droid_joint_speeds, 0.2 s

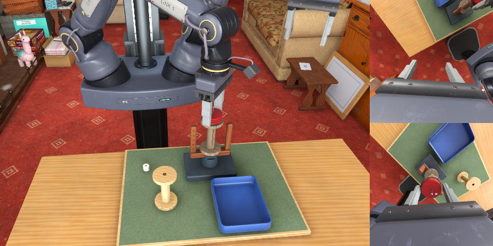R joints -51 62 -16 58 -1 75 168, 473 166 200, 0 0 -100, 81 -59 0, 58. L joints 5 5 -11 81 -18 89 -51, 390 409 357, 0 0 -100, -57 -82 0, 76. Torso joints 521. Base. Camera 1091 20 642, -80 10 -60, 12 99 0

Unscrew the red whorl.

[0.01, 0.01, 0.00, -0.04, 0.00, 0.02, 0.00, 0.48, 0.00, 0.00, 0.00, 0.00, 0.00, 0.00, 0.00, 0.31, 0.000, 0.000, 0.000, 0.00]
